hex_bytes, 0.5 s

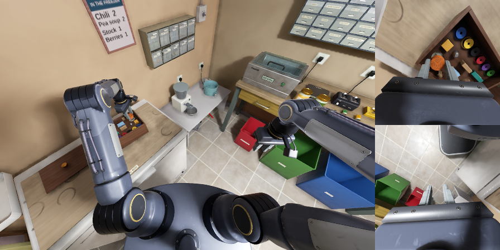R 301 474 234, 0 100 0, -100 0 4, 27. L -381 618 547, 0 100 0, -14 0 -99, 37. Base. Head 2 53. Camera 737, 0 80 60, 100 0 0

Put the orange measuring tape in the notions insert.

800800800800800800C0A80180091B800800800B30800800800800800
